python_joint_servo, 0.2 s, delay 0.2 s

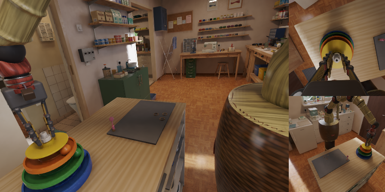R joints -24 42 23 63 0 51 32, 695 297 191, 0 0 -100, -14 -99 0, 30. Torso joints 412. Base. Camera 174 428 458, 53 -76 -37, -84 -54 -10
arm.servo_j([-0.422, 0.740, 0.410, 1.100, -0.003, 0.885, 0.562])
arm.gripper.move(0.030)
torso.move(0.412)
base.move(0.000, 0.000, 0.000)

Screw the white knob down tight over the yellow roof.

arm.servo_j([-0.427, 0.741, 0.410, 1.099, -0.007, 0.887, 1.476])
arm.gripper.move(0.021)
